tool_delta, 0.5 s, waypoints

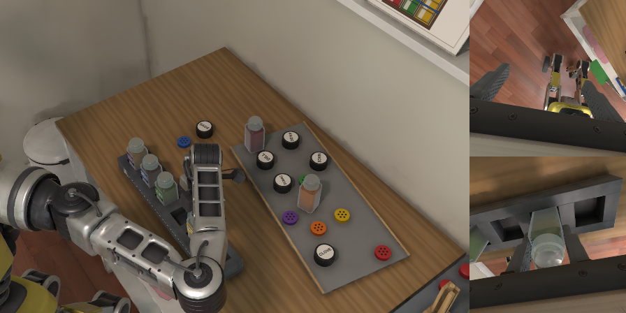R -87 1065 761, -12 99 -8, 59 0 -81, 43. L -662 804 1087, 0 100 0, 95 0 -31, 110. Base. Camera 1973, 0 74 67, 100 0 0

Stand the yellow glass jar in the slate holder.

R501500509500500500490 L500500500 B500500500
